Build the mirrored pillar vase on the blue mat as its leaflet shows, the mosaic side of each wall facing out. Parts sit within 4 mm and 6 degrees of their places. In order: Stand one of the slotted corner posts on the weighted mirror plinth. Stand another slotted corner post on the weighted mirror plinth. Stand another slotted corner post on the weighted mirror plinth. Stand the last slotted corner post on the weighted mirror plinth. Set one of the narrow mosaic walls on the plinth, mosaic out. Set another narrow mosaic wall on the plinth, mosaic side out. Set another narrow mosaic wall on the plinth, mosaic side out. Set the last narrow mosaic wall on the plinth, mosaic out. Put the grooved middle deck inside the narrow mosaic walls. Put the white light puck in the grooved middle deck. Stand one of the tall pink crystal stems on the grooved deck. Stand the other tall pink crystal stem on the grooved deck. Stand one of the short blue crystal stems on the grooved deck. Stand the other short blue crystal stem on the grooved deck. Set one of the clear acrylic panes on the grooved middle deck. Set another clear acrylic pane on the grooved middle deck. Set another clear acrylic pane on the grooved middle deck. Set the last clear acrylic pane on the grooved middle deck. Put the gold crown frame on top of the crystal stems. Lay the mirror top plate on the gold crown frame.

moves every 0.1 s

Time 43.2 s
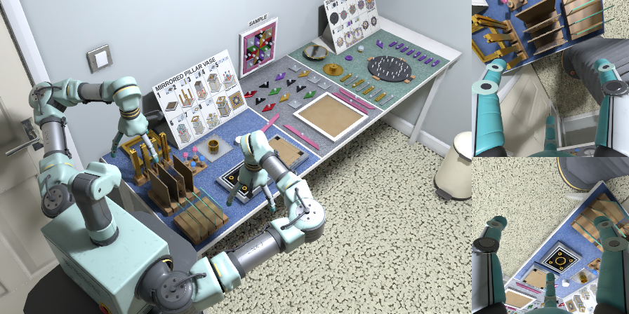C546 R516778472500600500421500562142t500418647i571541647m429541647e547722409 L421753502500600500579500438142t500582647i571459647m429459647e354712513

R500499498 L500499498
B501497501
B504490505
R501499498 B508480511
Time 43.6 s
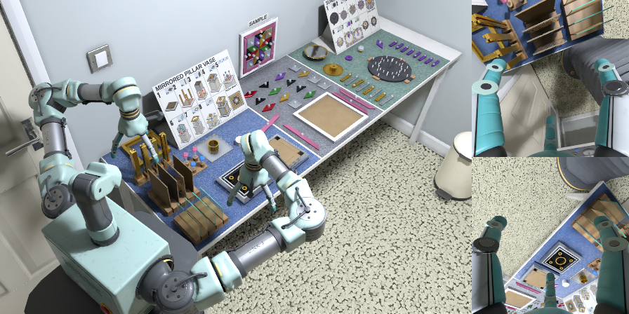C546 R517777472500600500421501561142t500418647i571541647m429541647e549722409 L421753502500600500579499439142t500582647i571459647m429459647e355712512

B513470517
B517461522
B521453527
B524446530
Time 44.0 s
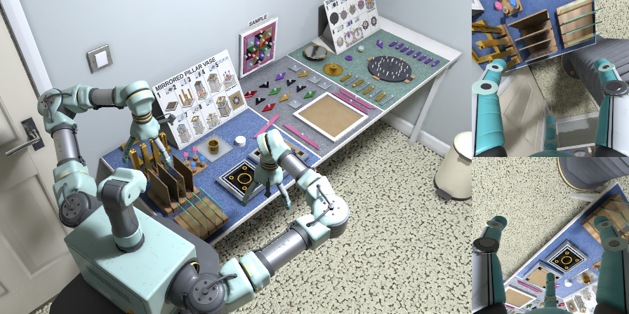C546 R530778474500600500417500556142t500418647i571541647m429541647e563723412 L433753497500600500583500444142t500582647i571459647m429459647e364712505

B526441533
B527437536
B529435537
B529434537
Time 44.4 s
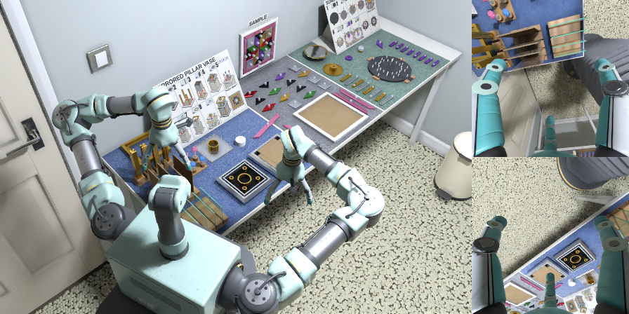C546 R548778478500600500412500547142t500418647i571541647m429541647e587722420 L449753491500600500588500453142t500582647i571459647m429459647e379712492

B529436536
B527438535
B525443532
B522449529
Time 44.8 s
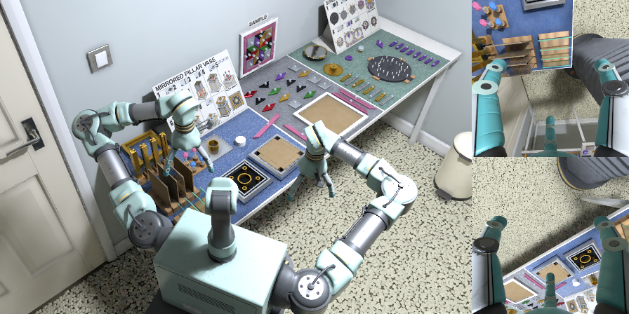C546 R566778484500600500408500538142t500418647i571541647m429541647e610722430 L466753487500600500592500462142t500582647i571459647m429459647e396712481

B519456525
B515464520
B511474514
B507485508
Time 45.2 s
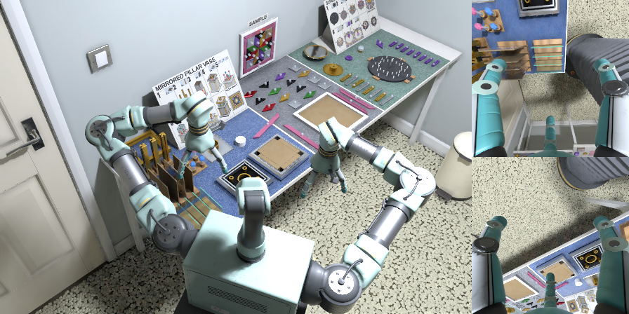C546 R575778487500600500406500534142t500418647i571541647m429541647e623722437 L475753485500600500594500466142t500582647i571459647m429459647e406712475

B504494504
B505497504
B512494507
B521489512
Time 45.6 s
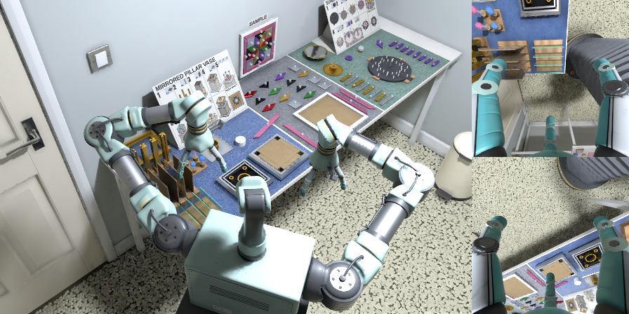C546 R574777490501600500405501532142t500418647i571541647m429541647e625722440 L474753487501600500595499468142t500582647i571459647m429459647e408712475

B530485517
B537482522
L503499501 B543479525
B548477528
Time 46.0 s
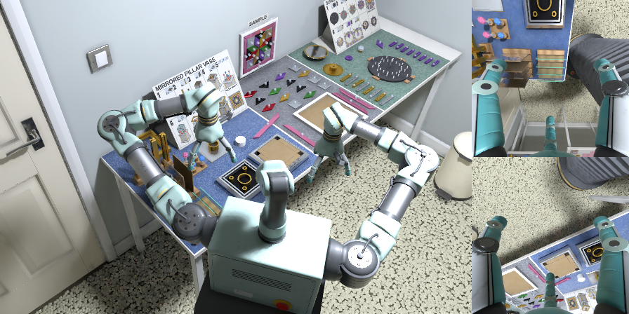C546 R581778507500600500403500526142t500418647i571541647m429541647e633723458 L482753498500600500597500474142t500582647i571459647m429459647e415712481

B552475531
B555474533
B556473533
B556473532
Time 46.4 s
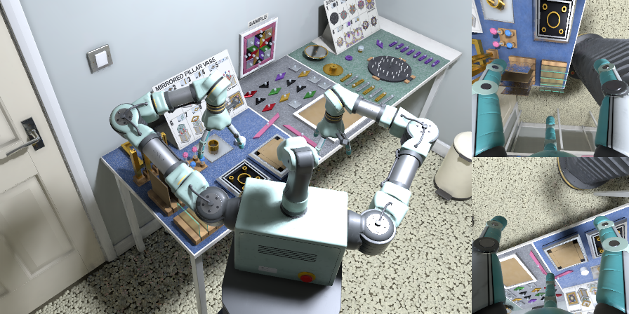C546 R586778531500600500401500517142t500418647i571541647m429541647e642722486 L487753512500600500599500483142t500582647i571459647m429459647e422712489

B555474532
B552475531
B548477528
B542479525
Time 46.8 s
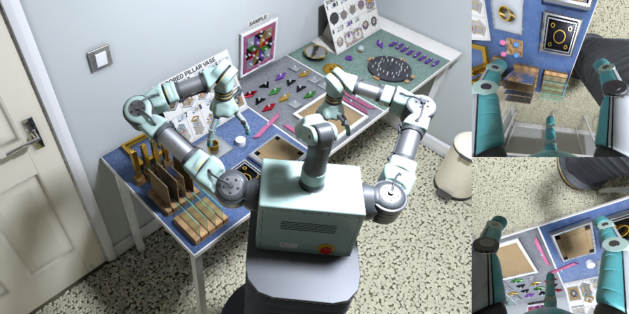C546 R589778554500600500400500509142t500418647i571541647m429541647e649722514 L493753526500600500600500491142t500582647i571459647m429459647e429712498

B536482521
B529485517
B522489513
B513494508
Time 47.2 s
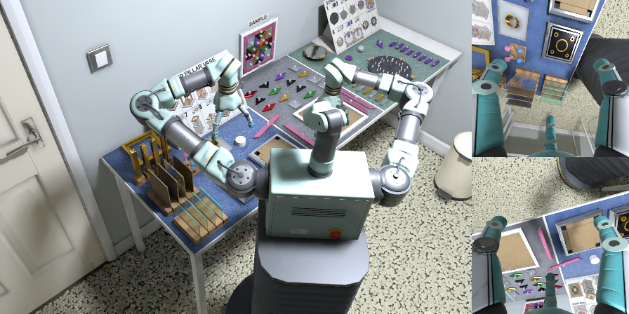C546 R590778566500600500400500504142t500418647i571541647m429541647e652722531 L495753534500600500600500496142t500582647i571459647m429459647e433712503

hold
hold
hold
hold
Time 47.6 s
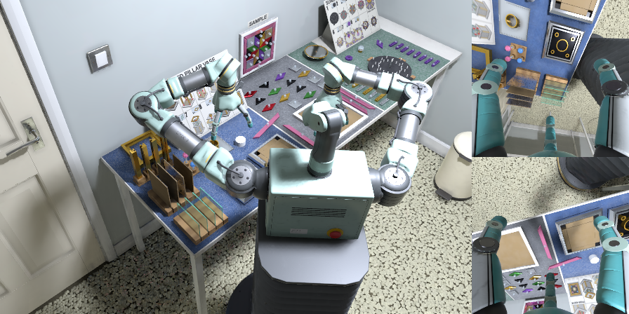C546 R589777565500600500400500504142t500418647i571541647m429541647e652722533 L494753533500600500600500496142t500582647i571459647m429459647e434712503

hold
R511499495 L493503505500497500500t500498500i498501500m502501500
R522496487 L482507508500493500500t500490500i491505500m509505500
R537492476 L467513512500488500500t500488500i490506500m510506500
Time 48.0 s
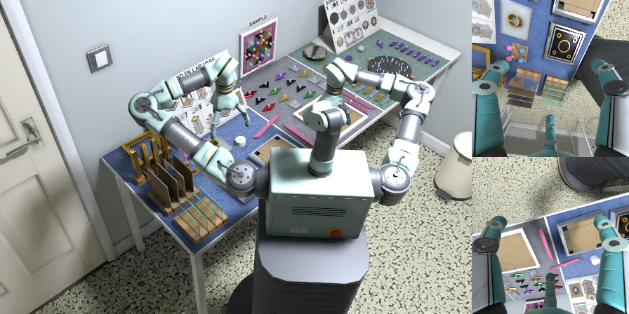C546 R593777564500600500400500504142t500418647i571541647m429541647e654722532 L491754536500600500600500500136t500576647i566462647m434462647e433713503

R549490468 L455517516500484500500t500489500i490506500m510506500
R558490463 L447521520500481500500t500492500i491505500m509505500
R563490461 L443523523500479501500t500494500i490506500m510506500
R564491460 L440525525501478501500t500495500i490506500m510506500
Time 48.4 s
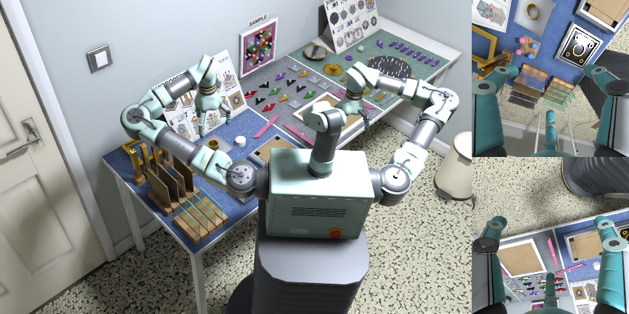C546 R609775554500600500400500504142t500418647i571541647m429541647e669721522 L476761542501600499598499519110t500565647i554469647m446469647e427719495

R565490460 L439525525501478501500t500495500i490505500m510505500
R565490459 L439525525501478501500t500493500i490506500m510506500
R565490459 L439525525500478501500t500492500i490506500m510506500
R565490459 L439525525500478501500t500492500i490506500m510506500
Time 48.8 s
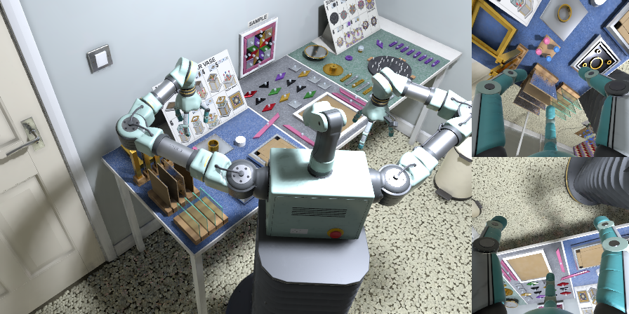C546 R629772542500600500400500504142t500418647i571541647m429541647e686721506 L457769550501600500591500541087t500557647i542476647m458476647e423724490

R565490460 L439525525500478501500t500492500i490506500m510506500
R565490460 L440524524501479501500t500491500i490506500m510506500
R565490460 L443523522501480501500t500491500i489506500m511506500
R565490459 L452519518501483501500t500489500i489506500m511506500
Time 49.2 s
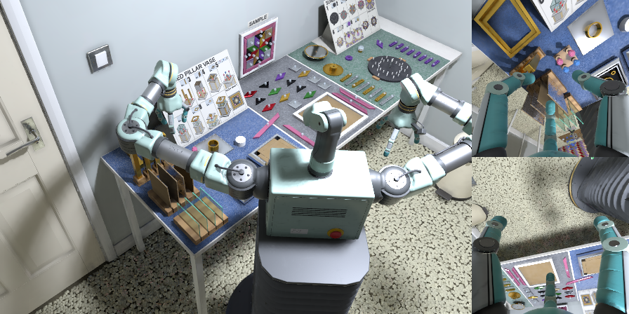C546 R649769531500600500400500504142t500418647i571541647m429541647e698723486 L439777557501600500580500560062t500546647i530482647m470483647e423727489

R564490459 L464514514501487501500t500488500i495503500m505503500
R562490460 L477508509t500488500i495503500m505503500
R559491462 Lt500487500
R550492468 Lt500492498i488507496m512507496
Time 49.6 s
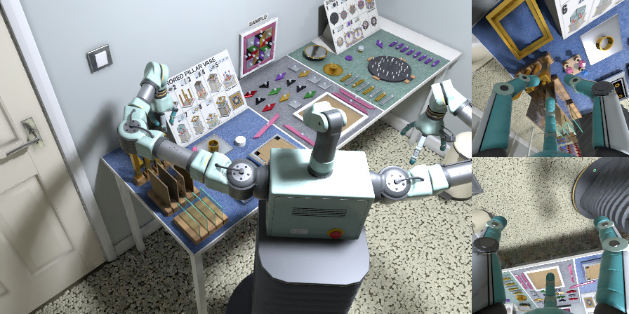C546 R668766519500600500400500504142t500418647i571541647m429541647e705728465 L432780560500600500574500567042t500531647i524486647m476486647e423728491

R539494475 L499499500500499500500t500497500i499500500m501500500
R525496484 Lt500498500
hold
hold
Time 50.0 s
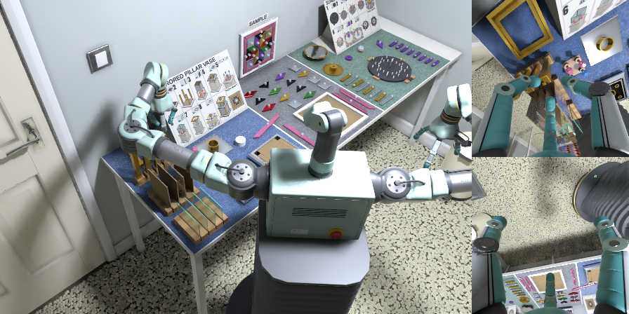C546 R676765514500600500400500504142t500418647i571541647m429541647e706732456 L432780561500600500574500567039t500528647i523486647m477486647e423728491

Li501500500
Lm499500500
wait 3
R500498499 L500498498
R501497498
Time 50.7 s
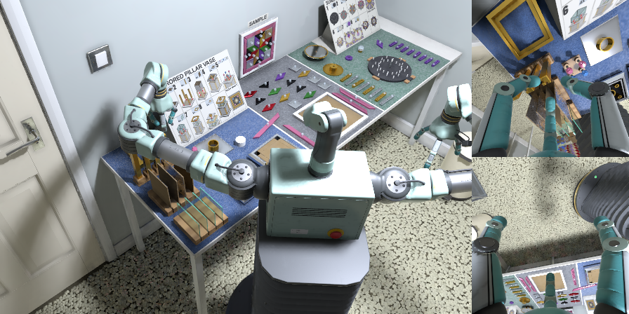C546 R676765514500600500400500504142t500418647i571541647m429541647e706732456 L432780560500600500574500567040t500528647i524486647m476486647e423728491

hold
L500498498
hold
R500499499
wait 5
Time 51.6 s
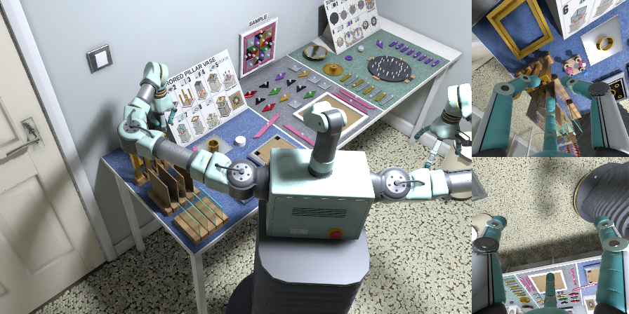C546 R676765514500600500400500504142t500418647i571541647m429541647e706732456 L432779560500600500574500567040t500528647i524486647m476486647e423728491

L499509497
L498521496500501500500
L498538496
L498550497
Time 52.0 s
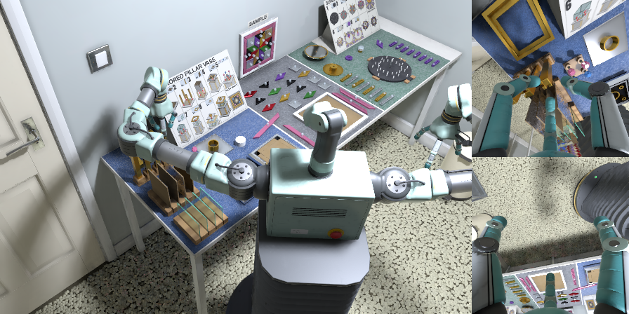C546 R676765514500600500400500504142t500418647i571541647m429541647e706732456 L431786560500600500574500567040t500528647i524486647m476486647e423730490

L499558498
L500560498
L500555499
L501546499
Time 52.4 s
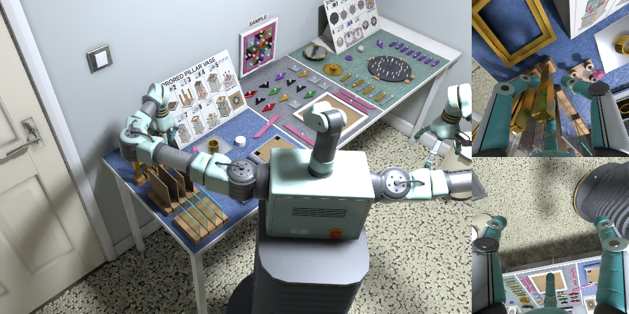C546 R676765514500600500400500504142t500418647i571541647m429541647e706732456 L431804559500600499574500567040t500528647i524486647m476486647e422736490

L500536499
L500527499
L500517499
hold
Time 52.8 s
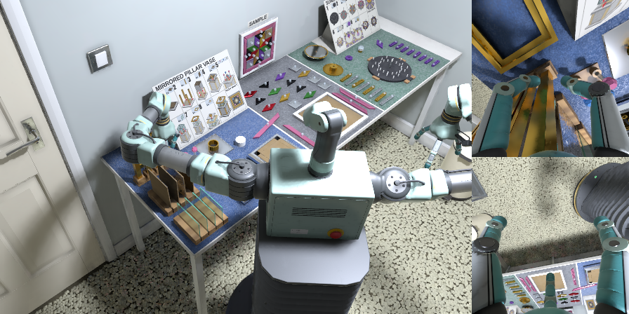C546 R676765514500600500400500504142t500418647i571541647m429541647e706732456 L431813559500600500574500567040t500528647i524486647m476486647e423740491

hold
L500500499
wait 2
Lt500495500i495503500m505503500
hold
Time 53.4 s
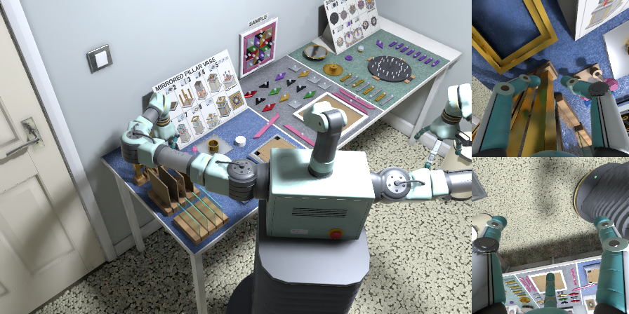C546 R676765514500600500400500504142t500418647i571541647m429541647e706732456 L431813559500600500574500567038t500527647i523487647m476486647e423740491

Lt500495500m505503500
Lt500495500i495503500m505503500
Lt500495500i495503500m505503500
Lt500495500i495503500m505503500
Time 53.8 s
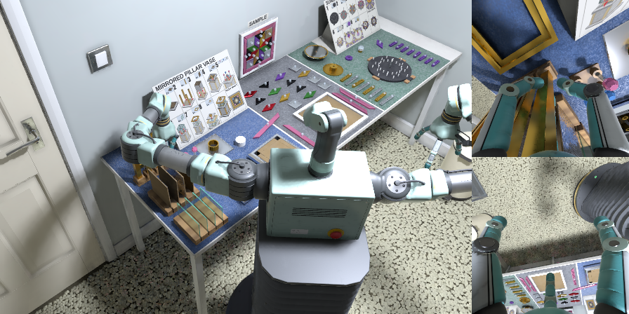C546 R676765514500600500400500504142t500418647i571541647m429541647e706732456 L431813559500600500574500567024t500520647i518490647m483490647e423740491

Lt500495500i499500500m505503500
Lt500495500i500500499m501501499
Lt500495500m501500499
Lt500495500
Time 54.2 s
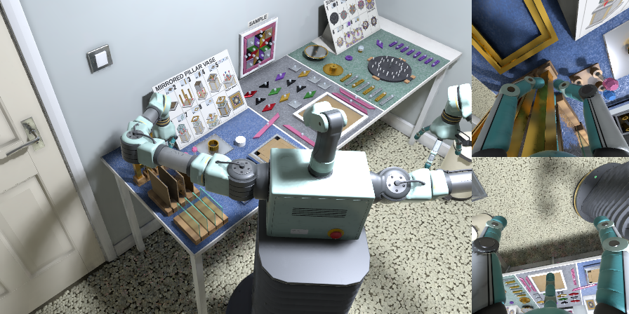C546 R676765514500600500400500504142t500418647i571541647m429541647e706732456 L431813559500600500574500567019t500514647i518490647m484491647e423740491

Lt500495500
Lt500495500
Lt500495500
Lt500495500
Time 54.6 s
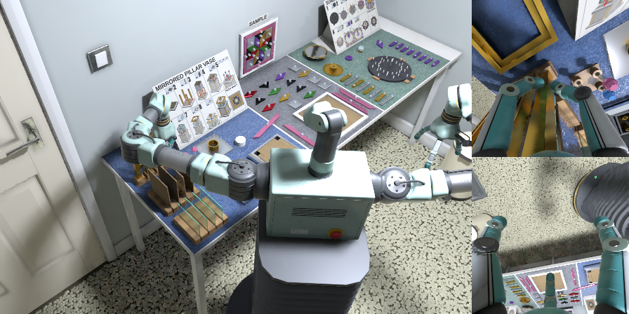C546 R676765514500600500400500504142t500418647i571541647m429541647e706732456 L431813559500600500574500567016t500508647i518490647m484491647e423740491

Lt500496498i494503498m507504497
Lt500491494i486508493m515508492
Lt500486490i479512488m521512487
hold
L500493499
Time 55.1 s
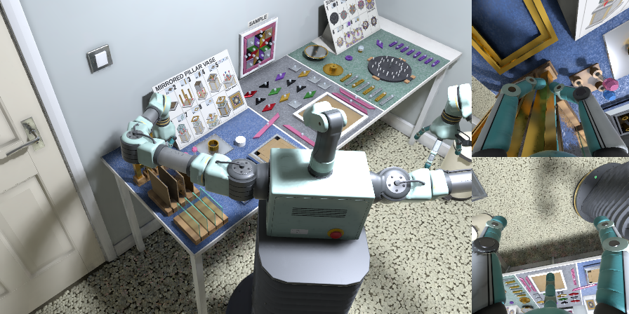C546 R676765514500600500400500504142t500418647i571541647m429541647e706732456 L431813559500600500574500567011t500506646i516492646m485493646e423740491

L500481499i481509489
L500463499
L501446499m520509488
L502433499
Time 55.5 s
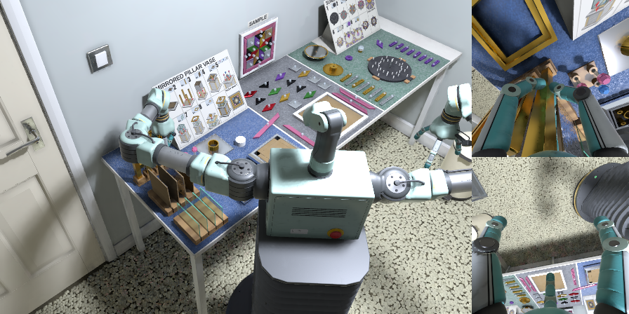C546 R676765514500600500400500504142t500418647i571541647m429541647e706732456 L431805559500600500574500567011t500506645i516492646m485493646e422738490

L505426500e502473502
L518436504
L538457509500499500500
L557481514
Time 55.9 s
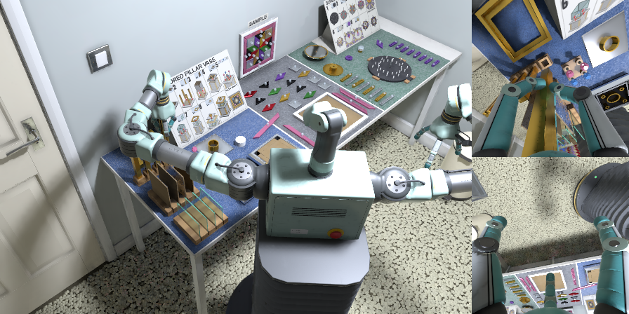C546 R676765514500600500400500504142t500418647i571541647m429541647e706732456 L435786561500600500574500567011t500506645i516492646m486493646e423731491

L569498517
L574506519500499500500
L576509519500499500500
L576511519
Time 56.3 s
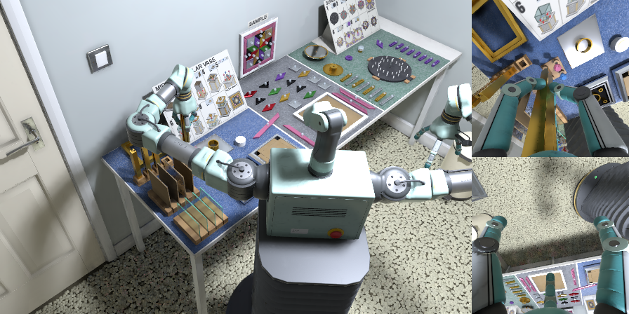C546 R676765514500600500400500504142t500418647i571541647m429541647e706732456 L456787566500600500574500568011t500506645i516492646m486493646e428730501

L576511519500499500500
L576511519
L576511519
L576511519500499499500
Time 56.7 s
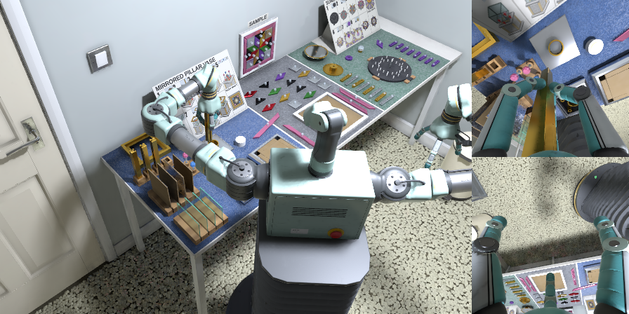C546 R676765514500600500400500504142t500418647i571541647m429541647e706732456 L479790573499600500573501568011t500506645i516492646m486493646e438732515

L575511519
L575511519501499499500
L575511519501499500500
L575511519501499500500
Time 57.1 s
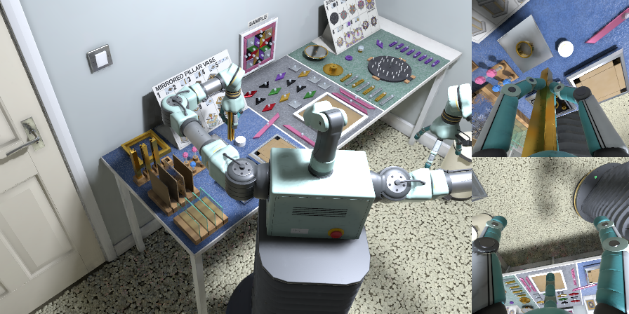C546 R676765514500600500400500504142t500418647i571541647m429541647e706732456 L502794579500600500572500569011t500506645i516492646m486493646e453734528

L576511519
L576511519500499499500
L576510519
L574510518500499499500
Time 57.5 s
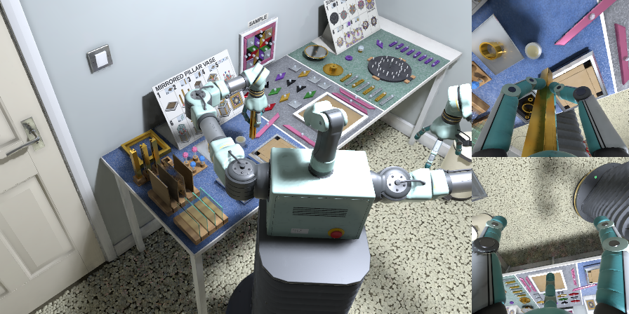C546 R676765514500600500400500504142t500418647i571541647m429541647e706732456 L525798586500600500572500570011t500506645i516492646m486493646e472737539

L572510517501499500500
L564509516501499500500i480510488m521509488
L553507513501499500500
L537505509
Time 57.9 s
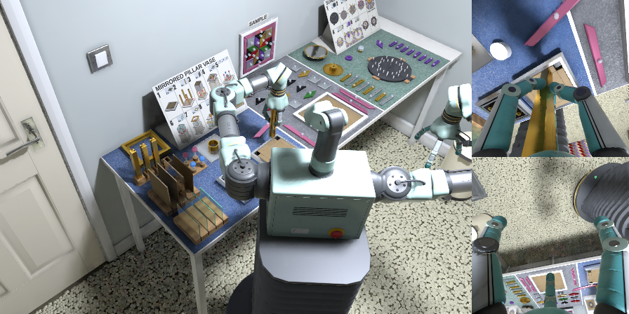C546 R676765514500600500400500504142t500418647i571541647m429541647e706732456 L545801591500600500571501571011t500506645i516492646m486493646e492739545

L521502504
hold
hold
L500499499
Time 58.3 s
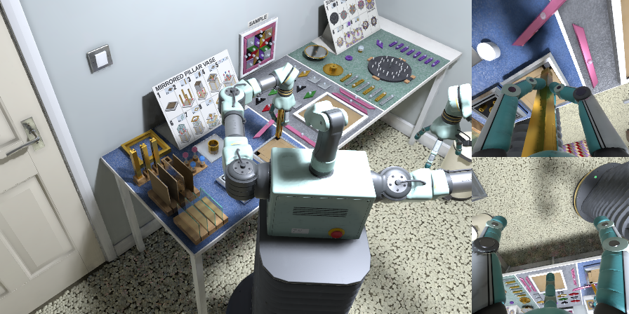C546 R676765514500600500400500504142t500418647i571541647m429541647e706732456 L551802592500600500571500571011t500506645i516492646m486493646e498739545

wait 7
L498499499
hold
hold
L498498498t500488493i480509488m521508488
hold
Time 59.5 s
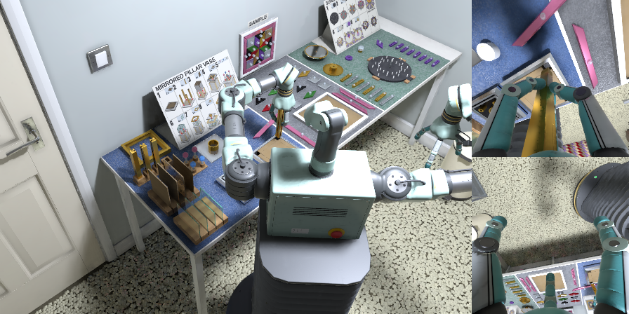C546 R676765514500600500400500504142t500418647i571541647m429541647e706732456 L551802593500600500571500571011t500506645i516492646m486493646e498739545

hold
L499498499
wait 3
L498502502
L497506504
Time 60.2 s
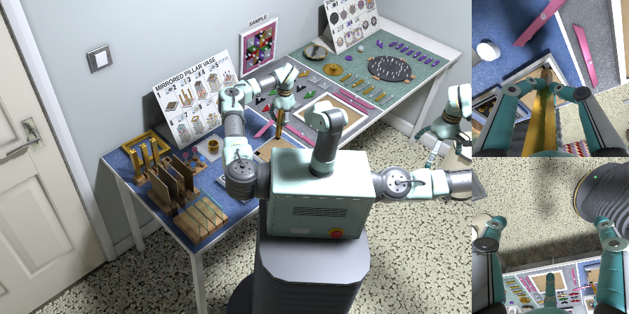C546 R676765514500600500400500504142t500418647i571541647m429541647e706732456 L550802593500600500571500571011t500506645i516492646m486492646e498739545

L496510505
L497513503
L498515502
L498516500
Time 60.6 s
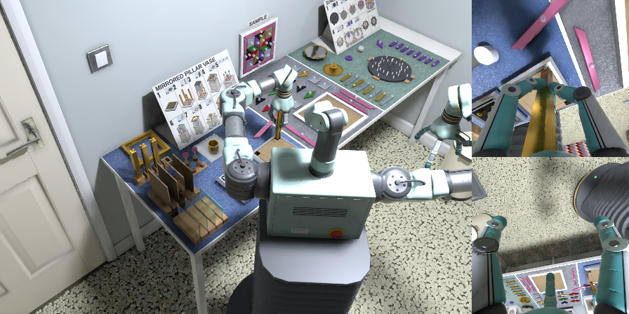C546 R676765514500600500400500504142t500418647i571541647m429541647e706732456 L550806594500600500571500571011t500506645i516492646m486492646e499742545

L499517499
L498517499
L499513499501501499500
hold
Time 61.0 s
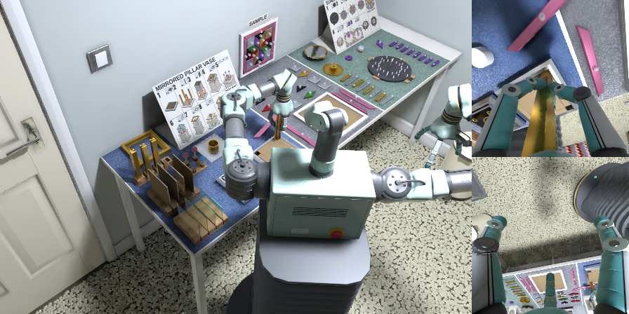C546 R676765514500600500400500504142t500418647i571541647m429541647e706732456 L550811594500600500571500571011t500506645i516492646m486492646e499745545

hold
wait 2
Lt500494497i489505495m511505495
Lt500499500i499500500m501500500
Lt500502500i501499500m499499500
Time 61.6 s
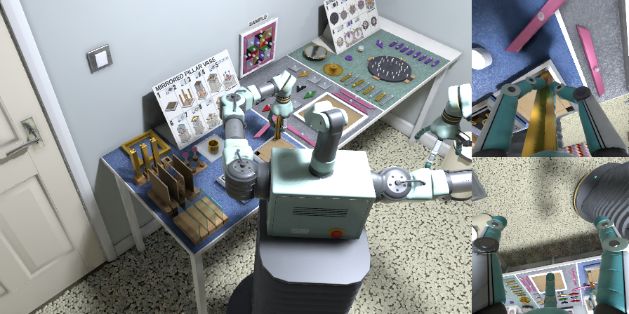C546 R676765514500600500400500504142t500418647i571541647m429541647e706732456 L550812594501600500571499570013t500507646i517491647m485492647e499746545

Lt500503500i502499500m498499500
Lt500504499i503498499m497498499
Lt500512500i507496499m493496499
Lt500518501i511493500m489493500
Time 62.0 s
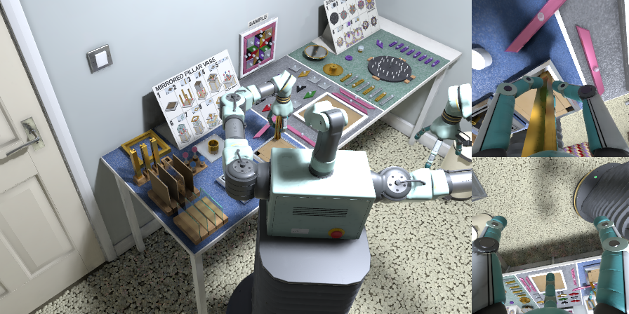C546 R676765514500600500400500504142t500418647i571541647m429541647e706732456 L550812594501600501571499570025t500515646i521488646m480489646e498746545

Li507495501m493495501
Li502498501m498498501
Lt500504500i498501500
L499494499m501501500
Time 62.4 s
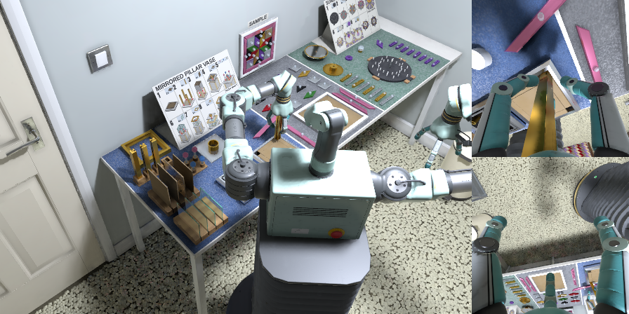C546 R676765514500600500400500504142t500418647i571541647m429541647e706732456 L550812594501600501571499570041t500527647i525485646m476486647e498746545

L499483499t500501500
L499466499
L499448499
L497434498
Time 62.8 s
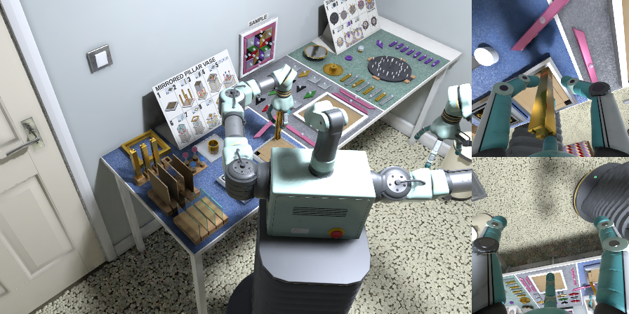C546 R676765514500600500400500504142t500418647i571541647m429541647e706732456 L550803594501600501571499570040t500528647i524486646m476486647e498741545

L494428496
L482435492e487462498
L463452486e465473493
L444471481e445485488
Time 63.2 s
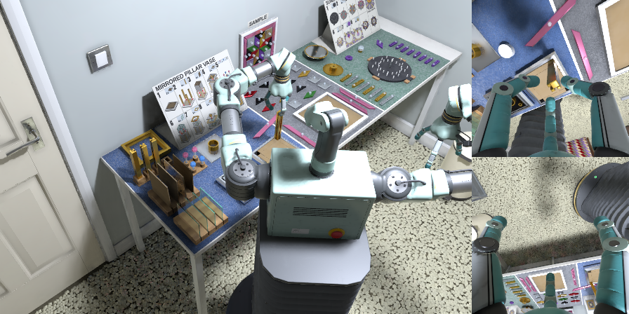C546 R676765514500600500400500504142t500418647i571541647m429541647e706732456 L544784592501600501571499570040t500528647i524486646m476486647e493729545

L432485477e435494484
L427493475499500500500
L426496474
L426497474499501500500
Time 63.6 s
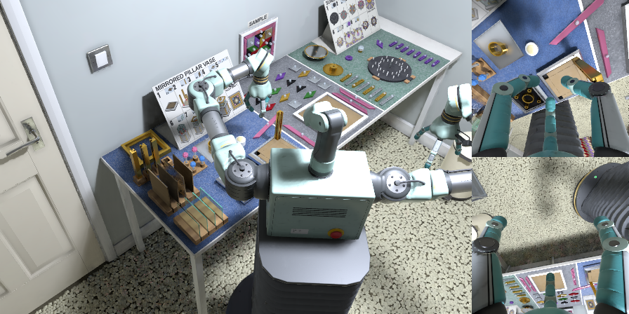C546 R676765514500600500400500504142t500418647i571541647m429541647e706732456 L523782585501600501571499570040t500528647i524486646m476486647e472727539

L426497474
L426497474
L426497474500501501500
L426497474
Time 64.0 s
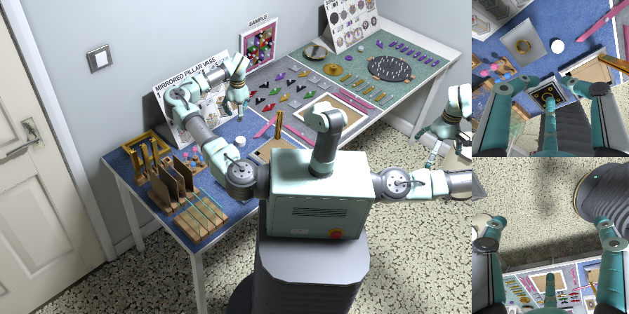C546 R676765514500600500400500504142t500418647i571541647m429541647e706732456 L500781578500600501572499569040t500528647i524486646m476486647e453726528

L426497475
L426497475499501500500
L426497475
L426497474
